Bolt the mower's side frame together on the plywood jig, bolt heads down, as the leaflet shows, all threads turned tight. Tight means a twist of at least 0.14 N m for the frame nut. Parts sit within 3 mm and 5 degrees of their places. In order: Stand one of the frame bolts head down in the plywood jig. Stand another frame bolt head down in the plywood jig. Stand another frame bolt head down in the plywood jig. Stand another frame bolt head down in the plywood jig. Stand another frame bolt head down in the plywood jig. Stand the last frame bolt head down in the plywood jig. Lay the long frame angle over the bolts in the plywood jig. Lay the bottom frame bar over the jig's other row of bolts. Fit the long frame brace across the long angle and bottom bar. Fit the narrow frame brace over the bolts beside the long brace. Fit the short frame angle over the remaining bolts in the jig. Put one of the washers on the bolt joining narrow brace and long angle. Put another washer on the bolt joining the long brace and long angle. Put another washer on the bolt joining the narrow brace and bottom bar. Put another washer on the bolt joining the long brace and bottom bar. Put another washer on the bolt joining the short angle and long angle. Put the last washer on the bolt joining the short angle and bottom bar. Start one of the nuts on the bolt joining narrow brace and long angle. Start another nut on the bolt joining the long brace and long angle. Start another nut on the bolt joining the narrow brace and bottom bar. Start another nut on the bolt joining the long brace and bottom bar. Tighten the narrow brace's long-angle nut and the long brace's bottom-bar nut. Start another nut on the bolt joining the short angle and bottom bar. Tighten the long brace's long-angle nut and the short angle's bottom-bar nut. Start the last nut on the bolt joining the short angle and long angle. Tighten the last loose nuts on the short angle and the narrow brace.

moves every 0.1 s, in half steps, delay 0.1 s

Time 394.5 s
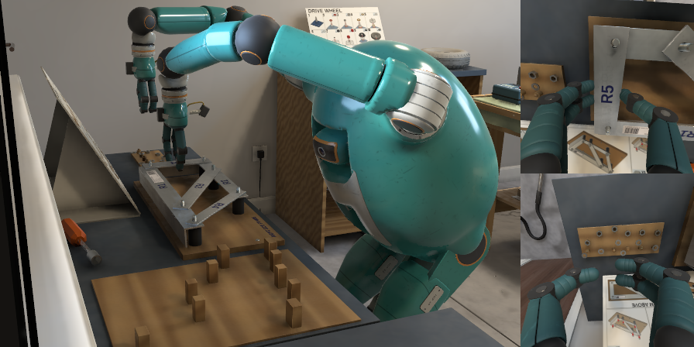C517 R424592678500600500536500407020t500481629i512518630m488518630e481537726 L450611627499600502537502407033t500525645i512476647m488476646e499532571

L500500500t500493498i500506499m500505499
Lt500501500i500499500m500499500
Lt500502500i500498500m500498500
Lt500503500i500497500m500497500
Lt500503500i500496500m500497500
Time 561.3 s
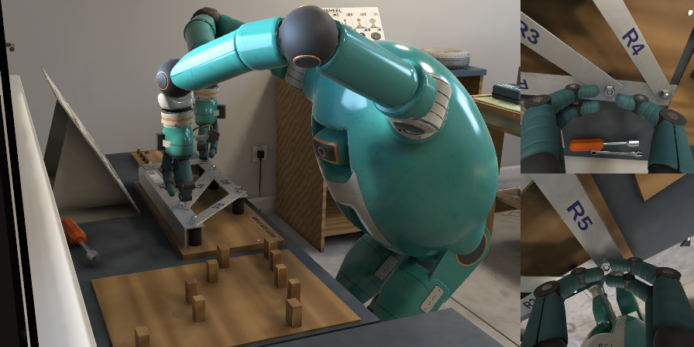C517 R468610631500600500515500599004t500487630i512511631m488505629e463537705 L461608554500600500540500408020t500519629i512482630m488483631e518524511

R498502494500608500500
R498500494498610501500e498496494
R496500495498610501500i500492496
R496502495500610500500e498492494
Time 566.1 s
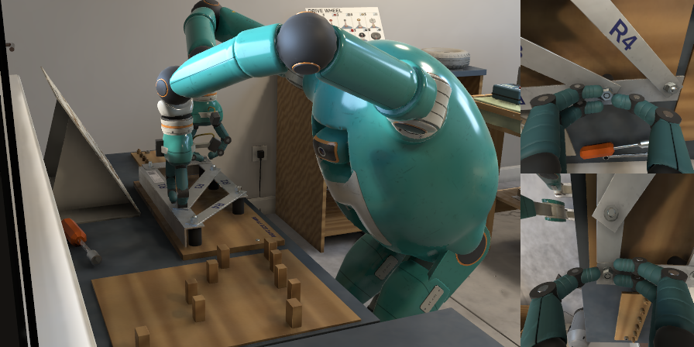C517 R467610630500600500411500454016t500483630i512516631m488516630e464531702 L461611553500600500524500403010t500514629i512487631m488488631e518527510

R503500503500396500500 Lt500501500i500499500m500505500
R503500503500398500500 Lm500505500
R502502506500398500500e502504506 Lt500497498i500504498m500502499
R499500504500398500500 Lt500493495i500508496m500503496
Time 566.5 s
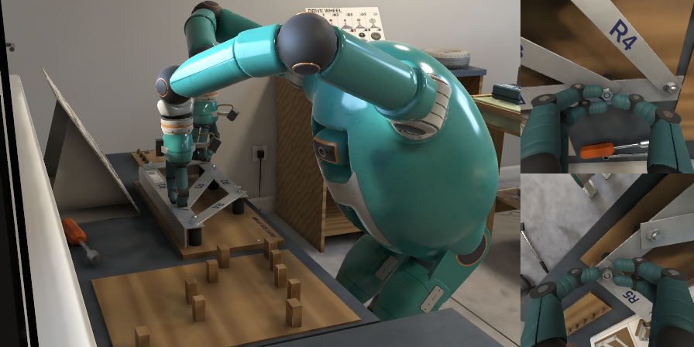C517 R468610631500600500478500402016t500483630i512516631m488516630e464533703 L461611553500600500524500403006t500514630i512487631m488494631e518527510

R499500504500396500500 L500500500500508500500t500491495i500509496m500504496
R497500505502396499500 L501502502501544502500t500494497i500507497m500502498
R497500503502396501500e500500500 L501500502501582502500t500493497i500509497
R496500501500398500500 L501502504500598500500t500493496i500509496m500501500
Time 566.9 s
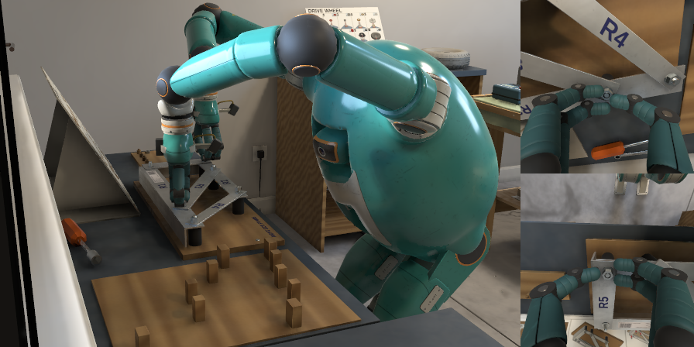C517 R468610632500600500554500416016t500483630i512516631m488516630e464534705 L460611553500600500501500400002t500512629i512488631m488497627e518528510

R496500501500398500500 L501502504500602500500t500492496i500511495m500502500
R497500503500398500500 L501502504501604502500t500491495i500512494m500503499e498512494
R496500501500398500500 L503502503501604502500
R496500501502398499500e500498500 L505502503501602502500t500491495i500513494m500502499
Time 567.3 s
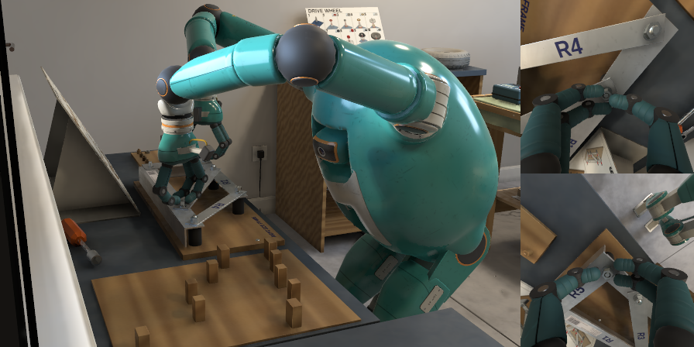C517 R467610632500600500597500477016t500483630i512516631m488516630e464535705 L461611554500600500431500427000t500511629i512488631m488499627e517531508

R496500499502396499500 L505502503500604500500
R495498497500398500500 L506502500500604500500
R495500497500398500500 L506502498498602501500e500512494
R497500497501398502500 L506502498498602501500
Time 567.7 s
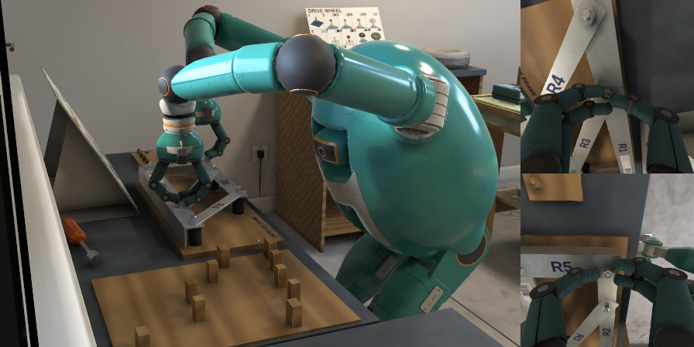C517 R466610632500600500586500552016t500483630i512516631m488516630e464536705 L461611555500600500400500497000t500511629i512488632m488500627e517535506

R499500496500398500500 L505502496500604500500
R499500496500398500500e499500496 L507502494500604500500e503510491
R499500496500404500500t500505500i500495500m500496501 L507502494500604500500e504508493
R499500496500440500500t500506500 L504502493500602500500e504508493
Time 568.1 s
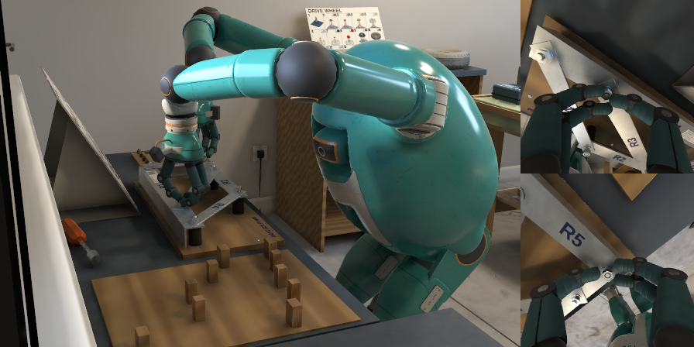C517 R465610631500600500525500597016t500483630i512516631m488516630e463537705 L462611555500600500427500569000t500511630i512489632m488500627e517537505

Ri500494499m500495500 L504502493500602500500
Rt500504500i500494500m500497500 L502502491500604500500
R502500499500500500500t500498499i500495499m500500499 L502502491500604500500
Rt500498499i500495500 L501502489499602502500e503506495
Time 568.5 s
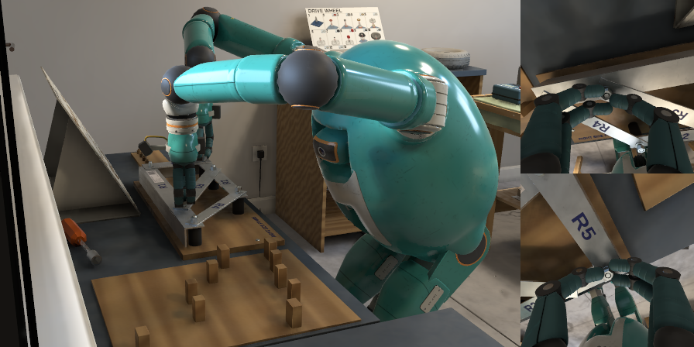C517 R465610631500600500508500600007t500488630i512510631m488513631e463537705 L463611554500600500487500599000t500511630i512489632m488500627e518540503

Rt500501498i500499499m500497498 L499502490499602502500
Rt500506497i500497498m500494498 L497502490500604500500
Rt500510495i500495496m500491496 L497502490500602500500
Rt500510494i500494496 L495502491498602501500
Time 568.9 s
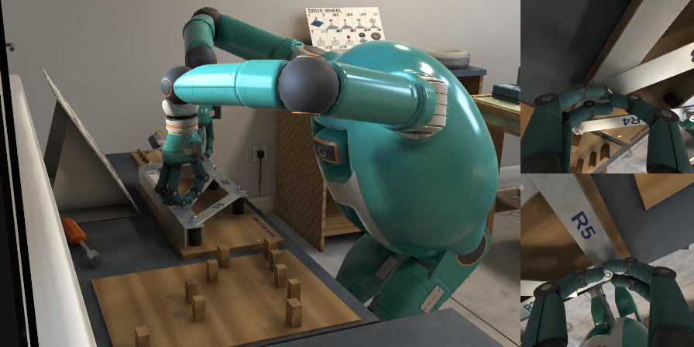C517 R466610631500600500508500600004t500488629i512506629m488512631e463537705 L463611553500600501568499573000t500511630i512489632m488500627e518542502

R498500501500506500500m500490495 L496502493499602502500e499508498
R499502502500542500500t500510495i500497499m500489495 L494502493501604502500e498504501
R499502504500582500500 L494502493500604500500e498504501
R501502504500600500500 L493502496498602501500
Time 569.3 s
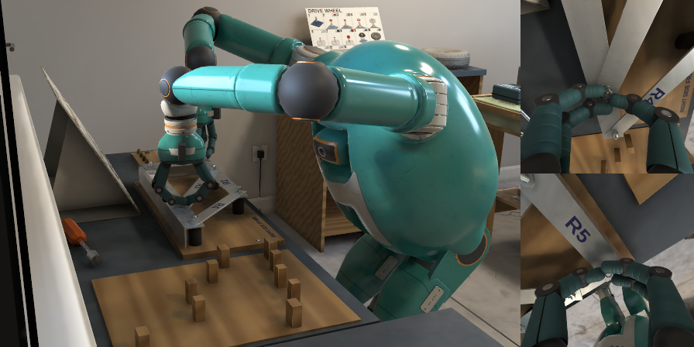C517 R465610631500600500530500595001t500489629i512501626m488513631e463537705 L462611553500600500600500504000t500511630i512489632m488500627e518544502

R501502504500604500500 L493502498501596502500t500493496i500510495
R503502503500604500500e502494501 L496502499501560502500t500497499i500503499
R503504503500604500500 L498502499500522500500t500501500i500499500m500499500
R505504503500604500500 L499502498500504500500t500502500i500498500m500498500
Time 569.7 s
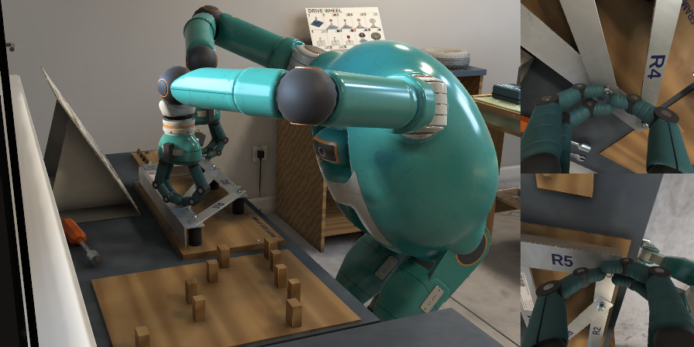C517 R466610632500600500583500556000t500489629i512501627m488513632e464536705 L461611552500600500587500451000t500511630i512488632m488500627e517546502

R505502503500604500500t500509494m500488493e502494499 L499502498500498500500t500504500i500497500m500496500
R506502500500602500500 Lt500505500i500496500m500495501
R506502500500602500500 Lt500505500i500495499m500488502
R506502498498602501500e501494498 Lm500488503
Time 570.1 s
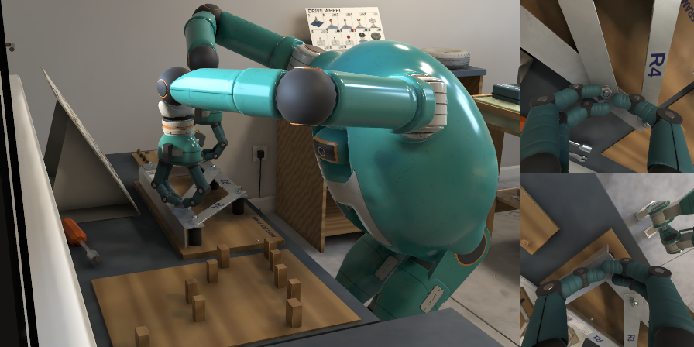C517 R467610632500600500596500471000t500489629i512501627m488513632e464535705 L461611552500600500587500450008t500515630i512484632m488496627e517546502

R505504496498604501500 Li500500499
R505502496500604500500 Lm500494502
R505502494499602498500 Li500502499
R503502495498604499500e500494492
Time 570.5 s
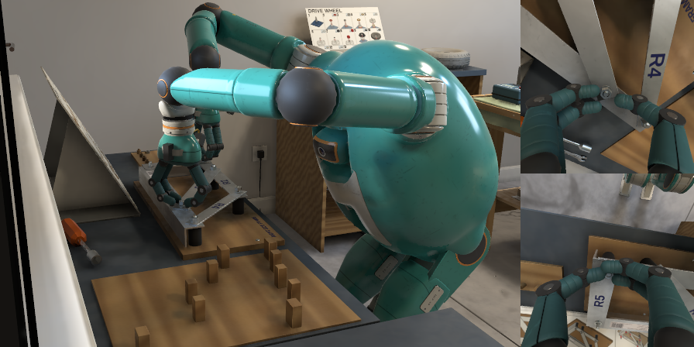C517 R467610632500600500548501412000t500489629i512501627m488513631e464534705 L461611552500600500587500450017t500518630i512483631m488485630e517546502

R502502493498604501500 Lt500499500
R502502493500602500500
R500502494500602500500e498494492
R498502492498604501500
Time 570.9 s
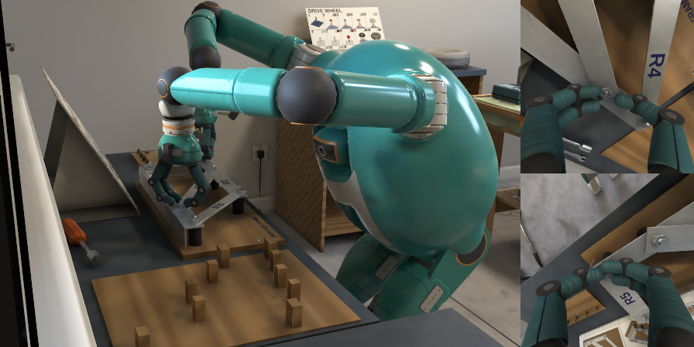C517 R468610631500600500472500404000t500489629i512500627m488513631e464533704 L461611552500600500587500450017t500517630i512484631m488484630e517546502

R498502492498604501500
R496502495498604501500e500492494
R496502495498604499500
R494502495498602499500
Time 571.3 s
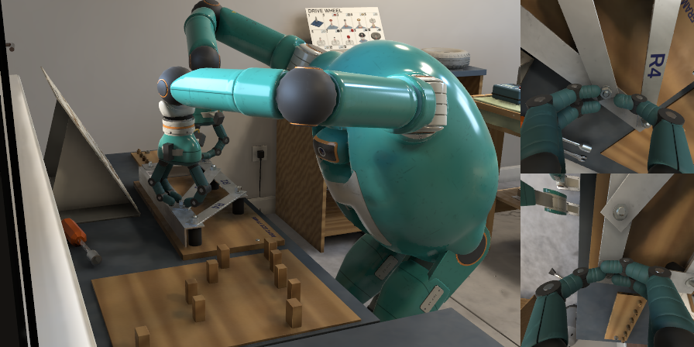C517 R467610630500600500412500452000t500489629i512500627m488513631e464532703 L461611552500600500587500450016t500517630i512484631m488484630e517546502

R494502495500604500500e498494494
R495502497500604500500
R493502498500604500500
R494502500498604501500e503492497
